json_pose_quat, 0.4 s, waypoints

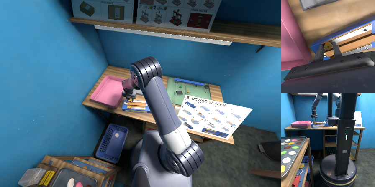R 403 365 867, 1 0 -100, 4 -100 0, 31. Base. Head 14 56. Camera 10 172 1605, 54 13 -83, 24 -97 0
{"arm": {"position": [0.403, 0.365, 0.867], "rotation": [0.002, -1.000, -0.021, -0.003], "gripper": 0.031}, "base": [0.000, 0.000, 0.000], "head": [0.245, 0.977]}

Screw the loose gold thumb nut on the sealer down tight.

{"arm": {"position": [0.404, 0.366, 0.867], "rotation": [0.003, -0.937, 0.349, -0.001], "gripper": 0.000}}
